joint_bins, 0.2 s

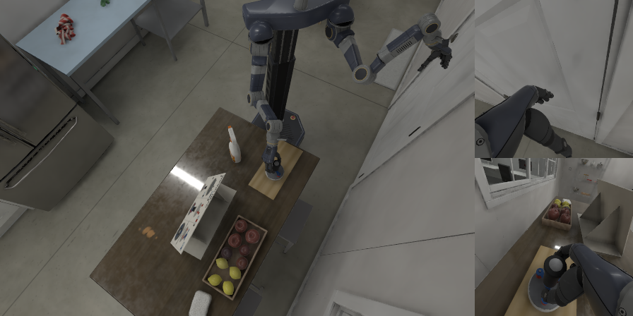R joints 21 30 -24 81 -6 -68 63, 634 -260 105, 33 28 -90, 65 -76 0, 57, tips 15 11 124, 23 83 125, 6 83 125, -10 40 66, -22 39 60. L joints 9 85 38 87 -62 -103 10, 453 536 442, 28 -3 -96, -12 -99 0, 96, tips 15 12 123, 21 -106 124, 4 -106 125, -13 -107 122, -28 -104 102. Torso joints 736. Base. Camera 1100 -509 1425, -40 4 -92, 22 97 -6

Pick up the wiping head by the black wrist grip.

128 128 128 128 128 128 128 136 128 132 128 128 124 128 128 124 128 128 128 128 128 128 128 128 128 128 128 128 128 128 255 128 128 128 128 128 128 128 128 128 128 128 128 128 128 128 128 128 128 128
